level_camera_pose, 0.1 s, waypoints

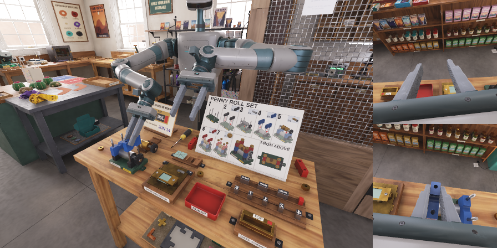R -248 392 596, -35 72 -59, -86 0 52, 22. L -14 220 492, -36 57 -74, -90 0 44, 58. Base. Camera 538, 0 46 89, 100 1 0
R438598399465572441414500552022 L496555373464557426410500544058 B500500500

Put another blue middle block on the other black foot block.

R438599399465572441414500552000 L497555373464558427410500544058
